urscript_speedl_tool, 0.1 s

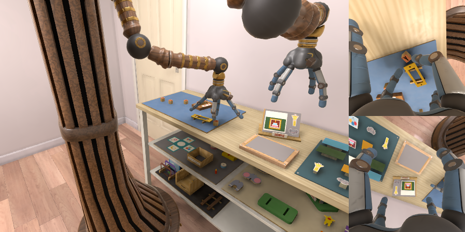R 478 254 763, 0 100 0, -43 0 91, 195, tips 0 -110 179, 109 0 179, 0 109 179, -109 0 179. L 232 470 1039, 0 100 1, -36 1 -93, 43, tips 0 31 179, 141 0 162, 0 -31 179, -144 0 160. Base. Camera 539, 0 42 91, 100 1 0

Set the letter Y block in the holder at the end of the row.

speedl(in_tool([0.000, 0.000, 0.000, 0.00, 0.00, 0.00]), a=5) # right
rq_move(0) # right
set_thumb([0.000, 0.000, 0.000]) # right
set_index([0.000, 0.000, 0.000]) # right
set_middle([0.000, 0.000, 0.000]) # right
set_ring([0.000, 0.000, 0.000]) # right
speedl(in_tool([0.008, 0.020, 0.005, 0.00, 0.00, 0.06]), a=5) # left
rq_move(199) # left
set_thumb([0.000, 0.000, 0.000]) # left
set_index([0.000, 0.000, 0.000]) # left
set_middle([0.000, 0.000, 0.000]) # left
set_ring([0.000, 0.000, 0.000]) # left
set_base([0.000, 0.000, 0.00])
